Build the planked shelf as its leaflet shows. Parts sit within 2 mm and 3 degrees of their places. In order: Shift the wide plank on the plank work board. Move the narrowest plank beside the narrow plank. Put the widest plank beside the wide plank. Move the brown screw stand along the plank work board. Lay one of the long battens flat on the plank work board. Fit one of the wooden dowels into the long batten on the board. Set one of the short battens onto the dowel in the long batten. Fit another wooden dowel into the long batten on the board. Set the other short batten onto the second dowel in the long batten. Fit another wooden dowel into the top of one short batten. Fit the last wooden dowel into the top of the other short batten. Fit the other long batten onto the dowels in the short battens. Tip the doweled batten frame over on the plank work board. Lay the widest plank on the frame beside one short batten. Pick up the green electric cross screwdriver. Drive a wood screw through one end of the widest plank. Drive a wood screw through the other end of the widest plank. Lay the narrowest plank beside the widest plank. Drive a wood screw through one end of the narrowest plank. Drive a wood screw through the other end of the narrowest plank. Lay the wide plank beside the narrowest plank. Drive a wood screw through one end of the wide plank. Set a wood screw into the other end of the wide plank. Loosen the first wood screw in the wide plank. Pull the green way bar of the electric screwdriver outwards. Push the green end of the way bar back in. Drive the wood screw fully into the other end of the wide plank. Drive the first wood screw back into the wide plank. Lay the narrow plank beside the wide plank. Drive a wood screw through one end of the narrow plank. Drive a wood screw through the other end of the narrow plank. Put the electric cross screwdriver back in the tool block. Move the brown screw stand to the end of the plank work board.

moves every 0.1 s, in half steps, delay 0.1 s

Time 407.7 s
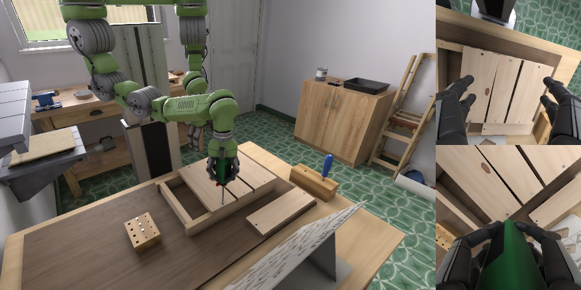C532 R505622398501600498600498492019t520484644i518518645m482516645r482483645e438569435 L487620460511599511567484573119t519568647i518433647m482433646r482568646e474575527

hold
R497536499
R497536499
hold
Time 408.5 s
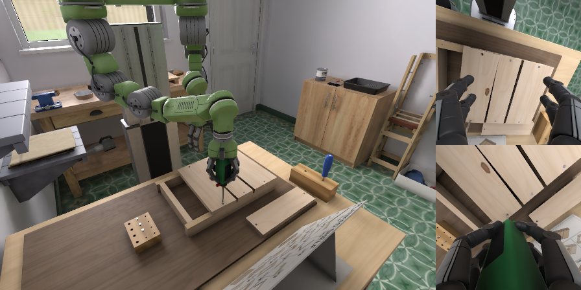C532 R505622398501600498600498492019t520484644i518518645m482516645r482483645e438569435 L487620460511599511567484573119t519568647i518433647m482433646r482568646e474575527

hold
R497536499
hold
hold
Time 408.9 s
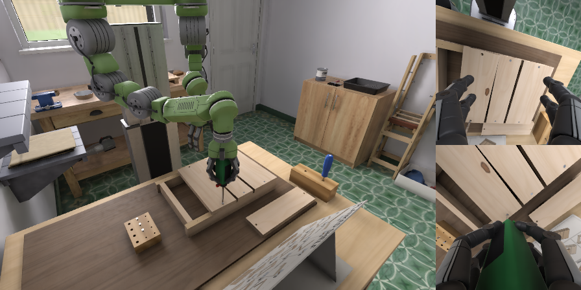C532 R506623398501600498600498492019t520484644i518518645m482516645r482483645e438569435 L487620460511599511567484573119t519568647i518433647m482433646r482568646e474575527

R496536500
hold
R496536500
hold
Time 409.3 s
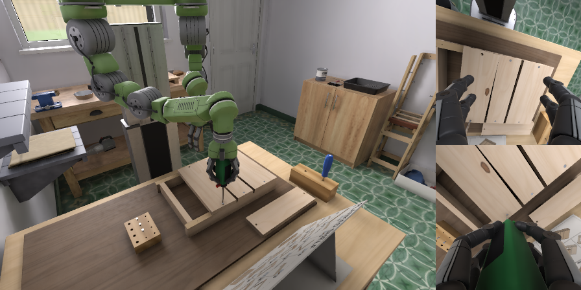C532 R505623398501600498600498492019t520484644i518518645m482516645r482483645e438569435 L487620460511599511567484573119t519568647i518433647m482433646r482568646e474575527

R496536500
hold
R497536499
R497536499
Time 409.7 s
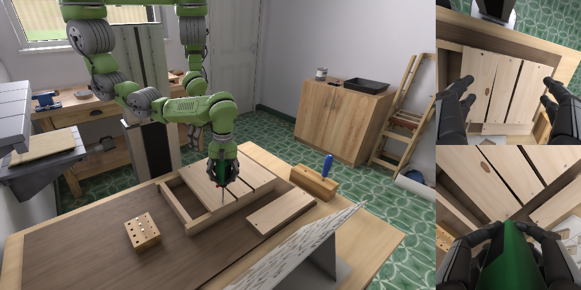C532 R505623398502600498600498492019t520484644i518518645m482516645r482483645e438569435 L487620460511599511567484573119t519568647i518433647m482433646r482568646e474575527

R496536500
R496536500
hold
R497536502
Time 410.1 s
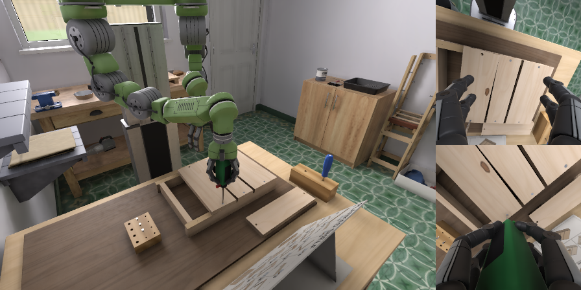C532 R505624398501600498600498492019t520484644i518518645m482516645r482483645e438570435 L487620460511599511567484573119t519568647i518433647m482433646r482568646e474575527

R497538502
hold
hold
R497538499
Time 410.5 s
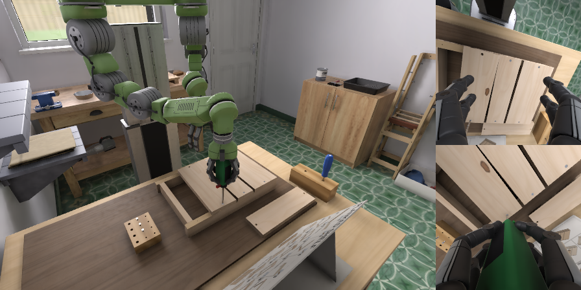C532 R506624399501600498600498493019t520484644i518518645m482516645r482483645e438570435 L487620460511599511567484573119t519568647i518433647m482433646r482568646e474575527

hold
R496540500
hold
hold
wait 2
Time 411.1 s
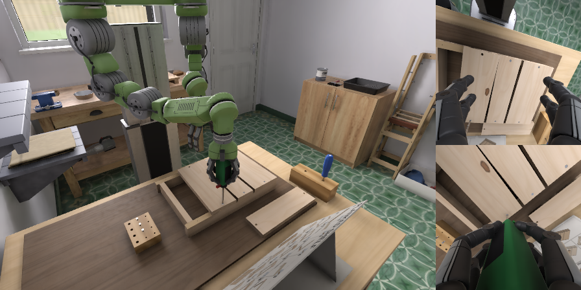C532 R506624399501600498600498493019t520484644i518518645m482516645r482483645e438570435 L487620460511599511567484573119t519568647i518433647m482433646r482568646e474575527

hold
R496520500
R496502500
R497482499
R490464499499506498500
R462462494494510497500
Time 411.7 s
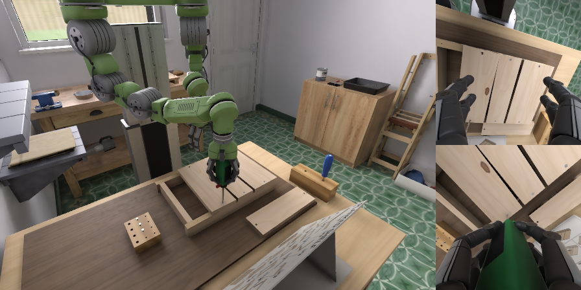C532 R505623398501600499600499492019t520484644i518518646m482516645r482483645e437569436 L488621459511599511567484573119t519568647i518433647m482433646r482568646e474575527

R431478491490516499500
R407494482493520499500
R399498472497520499500
R407502470504518500500
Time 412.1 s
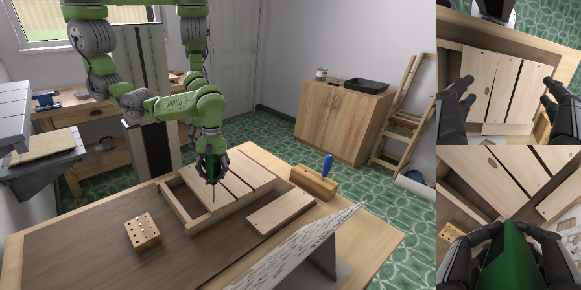C532 R494618396502600494598497482019t520484644i518518646m482516645r482483645e428571439 L488620459511599511567484573119t519568647i518433647m482433646r482568646e474575527

R421502471508516502500
R440500476508512502500e472506495
R454498485
R474498494501504502500
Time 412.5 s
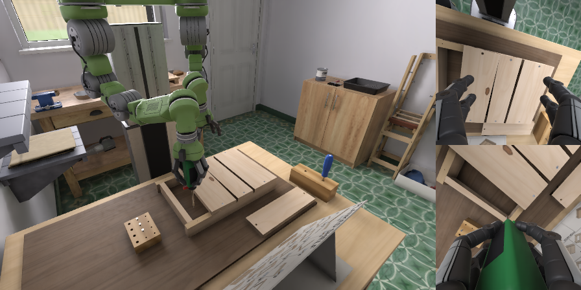C532 R478619390502600498596498471019t520484644i518518646m482516645r482483645e418573439 L488621459511599511567484573119t519568647i518433647m482433646r482568646e474575527

hold
hold
hold
hold
